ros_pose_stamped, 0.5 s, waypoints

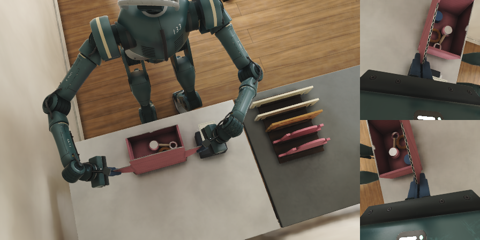R 529 -330 156, 6 57 -82, 99 -12 -1, 2. L 545 14 157, 2 -57 -82, -100 -4 0, 2. Base. Camera 787 -150 1381, -30 10 -95, 32 95 0
right_pose: {position: {x: 0.5289, y: -0.3296, z: 0.1558}, orientation: {x: -0.715, y: -0.632, z: -0.221, w: 0.201}}
right_gripper: {position: 0.0021}
left_pose: {position: {x: 0.5452, y: 0.0143, z: 0.1567}, orientation: {x: 0.689, y: -0.660, z: 0.216, w: 0.208}}
left_gripper: {position: 0.0021}
base: {forward: 0.0000, left: 0.0000, turn_left: 0.000}

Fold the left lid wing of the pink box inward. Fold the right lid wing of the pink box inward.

right_pose: {position: {x: 0.5024, y: -0.3207, z: 0.1558}, orientation: {x: -0.825, y: -0.479, z: -0.257, w: 0.153}}
right_gripper: {position: 0.0001}
left_pose: {position: {x: 0.5191, y: 0.0082, z: 0.1568}, orientation: {x: 0.804, y: -0.513, z: 0.254, w: 0.160}}
left_gripper: {position: 0.0000}
base: {forward: -0.0001, left: 0.0000, turn_left: 0.000}
